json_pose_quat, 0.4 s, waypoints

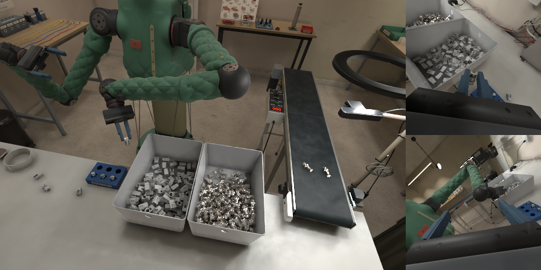R 527 -213 390, -1 100 -7, 92 -2 -39, 110. L 672 130 208, 64 52 -56, 66 -75 5, 17. Base. Camera 1195 532 822, -70 -13 -70, -22 97 5
{"right": {"position": [0.527, -0.213, 0.390], "rotation": [0.570, -0.607, -0.408, -0.375], "gripper": 0.110}, "left": {"position": [0.672, 0.130, 0.208], "rotation": [0.143, -0.824, -0.321, -0.445], "gripper": 0.017}, "base": [0.000, 0.000, 0.000]}

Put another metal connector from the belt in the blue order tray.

{"right": {"position": [0.527, -0.214, 0.390], "rotation": [0.569, -0.607, -0.408, -0.375]}, "left": {"position": [0.703, 0.080, 0.139], "rotation": [0.151, -0.802, -0.259, -0.517], "gripper": 0.000}}
